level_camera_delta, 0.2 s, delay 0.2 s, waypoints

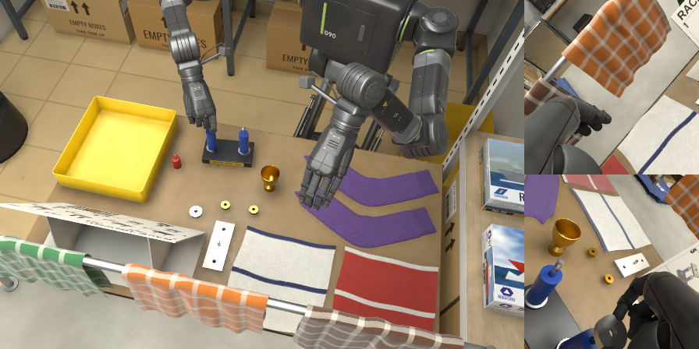R -140 1028 823, 0 100 0, 35 0 -94, 17, tips 17 24 106, 17 69 108, 6 45 64, -10 42 58, -22 41 52. L 125 832 521, 0 100 0, 50 0 87, 96, tips 15 12 123, 21 -106 124, 4 -106 125, -13 -107 122, -28 -104 102. Base. Camera 1173, 1 84 54, 100 -1 0

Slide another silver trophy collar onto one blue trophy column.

R500508500500500500485t499502499i501495498m500500500r500500500l501499501 L500501499500500500500 B500500500
